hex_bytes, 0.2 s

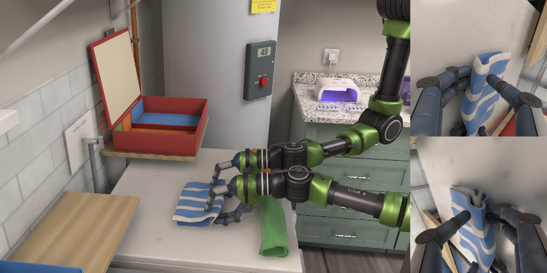R 51 594 920, -69 72 9, 71 70 -10, 23, tips 0 -21 145, 12 19 146, -12 19 147. L 32 594 790, -69 72 9, -71 -69 9, 23, tips 0 21 145, 12 -19 147, -12 -20 147. Base. Camera 628, 0 42 91, 100 -1 0

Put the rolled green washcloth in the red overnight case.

8007F07EE800800800C4C8007E680280081A8008008248018008057F0800800800C398008218008007E17FF8007E17FF800800800
